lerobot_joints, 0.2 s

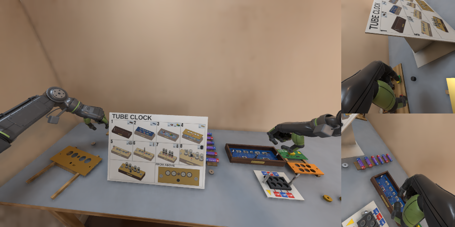R joints 84 64 -68 92 92 -70 -7, 535 -322 976, -1 0 -100, 84 55 -1, 4, tips 17 33 106, 18 61 108, 7 44 74, -10 40 66, -22 39 59. L joints 83 71 -71 67 114 -76 -77, 524 475 951, 23 12 -97, -41 91 1, 25, tips 15 -19 124, 15 -75 125, 6 -43 74, -10 -40 66, -21 -39 59. Torso joints 346. Base. Camera 110 17 1338, 84 18 -52, 21 -98 0
{"right_j1.pos": 83.5, "right_j2.pos": 64.3, "right_j3.pos": -68.3, "right_j4.pos": 91.5, "right_j5.pos": 91.8, "right_j6.pos": -69.6, "right_j7.pos": -7.0, "right_grip.pos": 4, "right_thumb_x.pos": 17.4, "right_thumb_y.pos": 33.1, "right_thumb_z.pos": 106.1, "right_index_x.pos": 18.2, "right_index_y.pos": 60.9, "right_index_z.pos": 108.4, "right_middle_x.pos": 6.6, "right_middle_y.pos": 43.6, "right_middle_z.pos": 74.2, "right_ring_x.pos": -9.8, "right_ring_y.pos": 40.3, "right_ring_z.pos": 65.9, "right_little_x.pos": -21.7, "right_little_y.pos": 39.5, "right_little_z.pos": 59.2, "left_j1.pos": 83.0, "left_j2.pos": 70.8, "left_j3.pos": -71.3, "left_j4.pos": 67.3, "left_j5.pos": 113.5, "left_j6.pos": -75.6, "left_j7.pos": -76.6, "left_grip.pos": 26, "left_thumb_x.pos": 15.1, "left_thumb_y.pos": -18.8, "left_thumb_z.pos": 124.5, "left_index_x.pos": 15.1, "left_index_y.pos": -74.8, "left_index_z.pos": 125.2, "left_middle_x.pos": 6.1, "left_middle_y.pos": -43.4, "left_middle_z.pos": 74.2, "left_ring_x.pos": -9.9, "left_ring_y.pos": -40.2, "left_ring_z.pos": 66.3, "left_little_x.pos": -21.0, "left_little_y.pos": -38.9, "left_little_z.pos": 59.5, "t1.pos": 345.7, "forward.pos": 0.0, "left.pos": 0.0, "turn_left.pos": 0.0}

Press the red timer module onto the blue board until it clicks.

{"right_j1.pos": 83.3, "right_j2.pos": 64.2, "right_j3.pos": -68.3, "right_j4.pos": 91.0, "right_j5.pos": 91.9, "right_j6.pos": -69.5, "right_j7.pos": -7.5, "right_grip.pos": 4, "right_thumb_x.pos": 17.4, "right_thumb_y.pos": 33.0, "right_thumb_z.pos": 105.7, "right_index_x.pos": 18.2, "right_index_y.pos": 60.7, "right_index_z.pos": 108.4, "right_middle_x.pos": 6.6, "right_middle_y.pos": 43.8, "right_middle_z.pos": 73.7, "right_ring_x.pos": -9.8, "right_ring_y.pos": 39.5, "right_ring_z.pos": 65.3, "right_little_x.pos": -21.5, "right_little_y.pos": 39.5, "right_little_z.pos": 59.1, "left_j1.pos": 83.2, "left_j2.pos": 70.4, "left_j3.pos": -71.4, "left_j4.pos": 67.2, "left_j5.pos": 113.3, "left_j6.pos": -75.6, "left_j7.pos": -76.4, "left_grip.pos": 26, "left_thumb_x.pos": 14.9, "left_thumb_y.pos": -18.4, "left_thumb_z.pos": 124.2, "left_index_x.pos": 14.9, "left_index_y.pos": -75.0, "left_index_z.pos": 125.2, "left_middle_x.pos": 6.1, "left_middle_y.pos": -43.4, "left_middle_z.pos": 74.9, "left_ring_x.pos": -9.3, "left_ring_y.pos": -40.2, "left_ring_z.pos": 66.4, "left_little_x.pos": -20.7, "left_little_y.pos": -38.8, "left_little_z.pos": 59.5, "t1.pos": 345.7, "forward.pos": -8.5, "left.pos": 52.4, "turn_left.pos": -4.9}
